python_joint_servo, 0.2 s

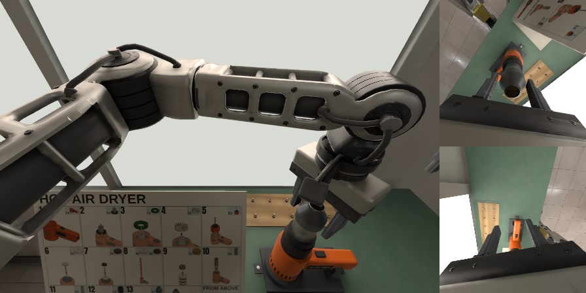R joints 108 72 -90 104 -80 104 97, 401 -361 1132, 0 0 -100, -89 -45 0, 54. L joints 100 -6 -89 89 -81 90 -136, 329 -120 1075, 0 0 -100, 79 61 0, 59. Torso joints 477. Base. Head 9 37. Camera 126 14 1364, 79 13 -61, 16 -99 0
right.servo_j([1.883, 1.249, -1.579, 1.813, -1.401, 1.822, 1.690])
right.gripper.move(0.054)
left.servo_j([1.737, -0.113, -1.550, 1.561, -1.407, 1.574, -2.382])
left.gripper.move(0.059)
torso.move(0.477)
base.move(0.000, 0.000, 0.000)
head.move(0.163, 0.651)

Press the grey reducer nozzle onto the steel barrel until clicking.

left.servo_j([1.736, -0.113, -1.551, 1.562, -1.407, 1.574, -2.381])
